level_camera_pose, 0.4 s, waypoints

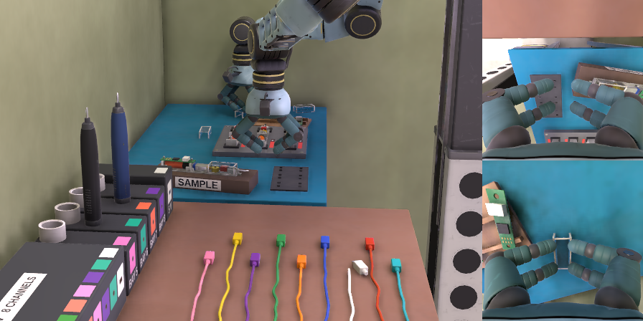R 6 518 2076, 0 100 0, -86 0 51, 13, tips 19 -15 108, 19 14 108, -19 15 108, -19 -14 109. L 51 451 1477, 0 100 0, -99 0 12, 20, tips 18 18 109, 19 -19 109, -19 -18 109, -19 18 109. Base. Camera 526, 0 30 95, 100 0 0
R501629769500600500414500551013t500500500i500500500m500500500r500500500 L513613619500600500401500512020t500500500i500500500m500500500r500500500 B500500500

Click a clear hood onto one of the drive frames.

R505619752500600500408500540000t500504498i500494496m500494496r500507496 Lt500501500
